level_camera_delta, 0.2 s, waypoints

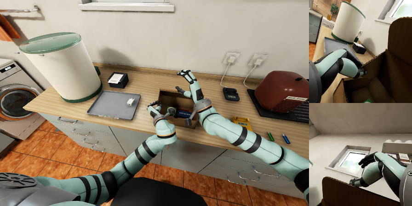R 95 279 375, -60 13 79, 4 -98 19, 49, tips 13 10 104, 18 72 105, 3 71 105. L 9 442 409, 34 25 91, 94 0 -35, 0, tips 12 -31 104, 18 -41 105, 4 -42 105. Base. Head 13 43. Camera 568, -1 74 68, 100 2 0

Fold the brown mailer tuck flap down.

R498519495500500500503t499497500i500500500m500500500 L500499500500501500500t506480492i498518491m499503498 B500499500 E499499
